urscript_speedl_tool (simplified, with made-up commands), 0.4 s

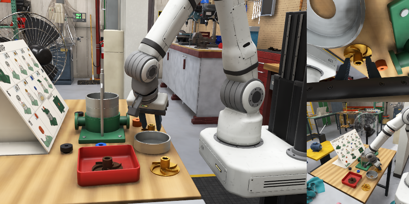R 4 291 846, 14 87 48, -96 0 28, 36. Camera 319, 1 25 97, 100 -3 0

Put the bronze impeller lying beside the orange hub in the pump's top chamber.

speedl(in_tool([0.000, 0.000, 0.000, 0.01, 0.00, 0.00]), a=5)
rq_move(255)
